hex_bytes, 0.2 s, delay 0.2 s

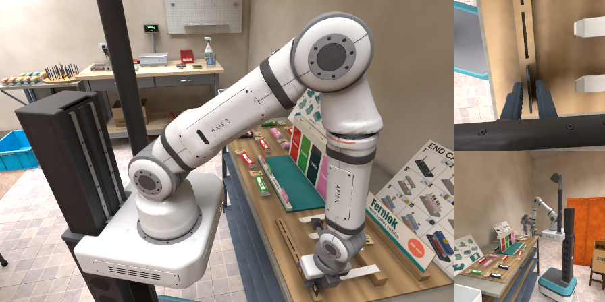R 227 635 391, -4 98 20, 98 0 18, 18. Base. Camera 1491, 0 51 86, 100 1 0

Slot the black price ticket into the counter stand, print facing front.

7FD80380880A81C801FFF800800800
